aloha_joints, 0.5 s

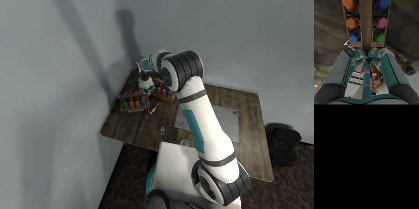R joints -39 51 81 0 49 73, 553 393 163, 0 0 -100, 83 -56 0, 21, tips 0 -17 146, 17 -5 146, 11 16 146, -11 16 146, -16 -5 146. Torso joints 742. Base. Camera 9 204 923, 51 10 -86, 20 -98 0
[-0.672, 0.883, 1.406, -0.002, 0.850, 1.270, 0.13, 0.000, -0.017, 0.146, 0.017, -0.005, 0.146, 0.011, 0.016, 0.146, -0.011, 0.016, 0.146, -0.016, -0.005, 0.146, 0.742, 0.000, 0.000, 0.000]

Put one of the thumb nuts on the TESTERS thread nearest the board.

[-0.672, 0.883, 1.407, -0.005, 0.846, 2.349, 0.04, 0.000, -0.005, 0.140, 0.002, 0.004, 0.136, 0.001, 0.000, 0.135, -0.001, 0.000, 0.135, 0.000, -0.001, 0.136, 0.742, 0.000, 0.000, 0.000]
